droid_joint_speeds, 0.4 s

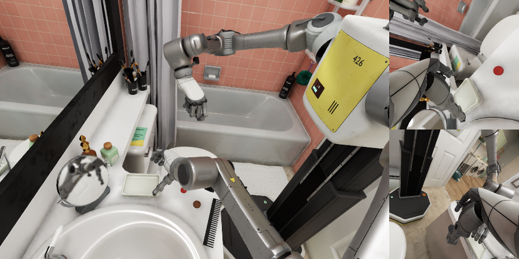R joints 55 41 -48 110 103 -86 -57, 511 -65 188, 0 1 -100, -65 76 1, 24, tips 15 23 122, 17 79 123, 7 47 80, -11 44 71. L joints 32 51 -56 117 37 -42 -22, 609 142 82, 53 4 -85, -12 99 -3, 101, tips 9 8 133, 25 -106 137, 6 -110 135, -11 -111 131. Torso joints 861. Camera 540 532 660, -5 -74 -67, -99 -4 11

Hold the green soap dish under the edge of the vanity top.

[0.02, -0.20, -0.16, -0.13, 0.04, -0.26, -0.56, 0.77, 0.000, 0.000, 0.000, 0.000, 0.000, 0.000, 0.000, 0.000, 0.000, 0.000, 0.000, 0.000, 0.00, 0.00, 0.00, 0.00, 0.00, 0.00, 0.00, 0.02, 0.000, 0.000, 0.000, 0.000, 0.000, 0.000, 0.000, 0.000, 0.000, 0.000, 0.000, 0.000, 0.000]
